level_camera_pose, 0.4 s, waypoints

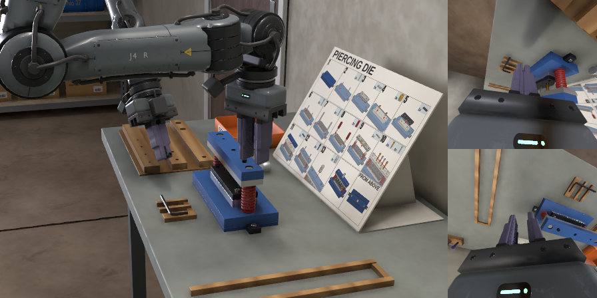R 57 417 1079, 1 100 0, -74 1 68, 24. L -122 523 1345, 29 86 -42, 82 1 57, 3. Base. Camera 605, 0 35 94, 100 -1 0
R514604520501600500426501568024 L470631586529586458582501557003 B500500500

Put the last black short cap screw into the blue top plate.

R499603542500600500426500568024 L474621577559547435574500567000
